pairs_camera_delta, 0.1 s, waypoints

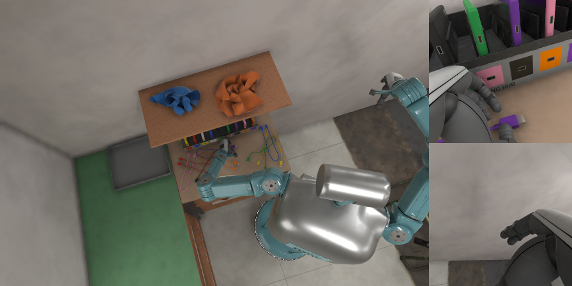R 633 -188 1066, 9 33 94, 39 -88 27, 96, tips 15 -12 123, 21 106 124, 4 106 125. L 109 20 1734, 55 11 83, 33 88 -34, 11, tips 18 -29 106, 18 -66 108, 7 -44 74. Base. Camera 1653, -9 -33 -94

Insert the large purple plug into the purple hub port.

R: position x=+0 y=+1 z=+0 rotation rx=+0.2 ry=+0.0 rz=+0.0 | L: position x=+9 y=+2 z=+12 rotation rx=+0.0 ry=+0.0 rz=+0.5 grip=-2 thumb thumb_x=+0 thumb_y=-2 thumb_z=+0 index index_x=+0 index_y=+2 index_z=+0 middle middle_x=+0 middle_y=+0 middle_z=-1 | base forward=+0 left=+0 turn_left=+0.0
